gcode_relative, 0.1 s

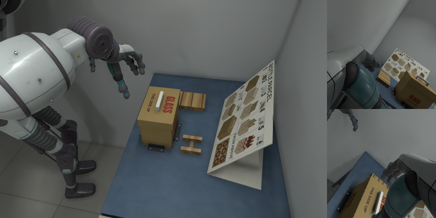R 524 -333 300, 23 -10 -97, 42 91 1, 102, tips 22 -3 153, 30 119 155, 6 119 154. L 406 46 145, 29 -91 -28, -94 -23 -24, 119, tips 21 13 152, 30 -130 154, 6 -130 154. Camera 528 -943 776, 11 69 -72, 98 -20 -3

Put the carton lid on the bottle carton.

T1 G91 G1 X-2.7 Y-0.1 Z1.6 A0.0 B0.0 C0.0 S102.0
